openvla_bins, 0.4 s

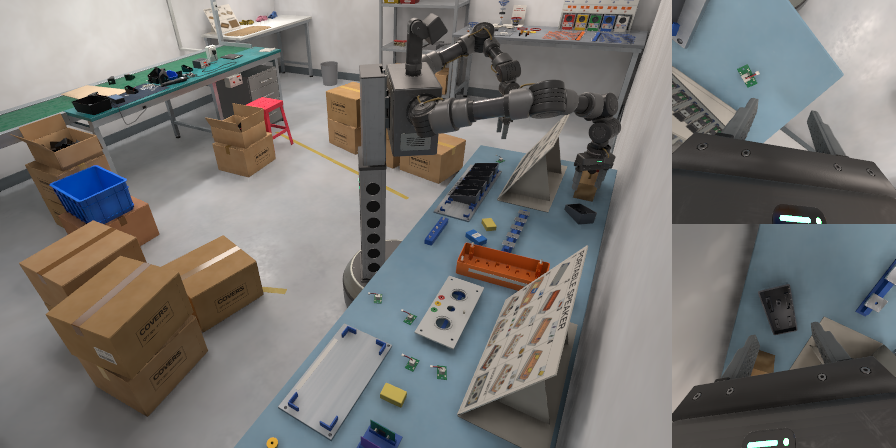R 894 -138 1495, 5 82 57, -100 9 -3, 73. L 775 -426 1962, 6 82 57, 4 -57 82, 70. Base. Camera 931, -6 -82 -57

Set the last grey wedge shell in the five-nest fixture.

133 161 146 128 130 129 169 128 128 128 128 128 128 162 128 128 128
